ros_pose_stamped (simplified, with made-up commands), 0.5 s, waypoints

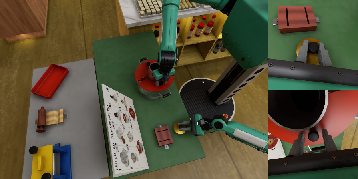R 609 20 174, 1 1 -100, -100 -4 -1, 42. L 572 270 37, 74 -33 -59, -40 -92 1, 23. Base. Camera 901 445 970, -14 -47 -87, -95 32 -2
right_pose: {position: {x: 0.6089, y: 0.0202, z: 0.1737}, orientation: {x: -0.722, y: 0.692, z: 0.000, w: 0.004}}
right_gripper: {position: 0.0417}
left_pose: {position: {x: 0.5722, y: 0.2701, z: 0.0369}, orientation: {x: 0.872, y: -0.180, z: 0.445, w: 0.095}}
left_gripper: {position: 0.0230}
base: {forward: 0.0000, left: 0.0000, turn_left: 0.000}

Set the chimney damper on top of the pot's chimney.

right_pose: {position: {x: 0.6071, y: -0.0184, z: 0.2499}, orientation: {x: -0.768, y: 0.638, z: -0.044, w: -0.033}}
right_gripper: {position: 0.0797}
left_pose: {position: {x: 0.5744, y: 0.2479, z: 0.1031}, orientation: {x: 0.871, y: -0.184, z: 0.444, w: 0.097}}
left_gripper: {position: 0.0000}
base: {forward: 0.0003, left: 0.0001, turn_left: 0.001}
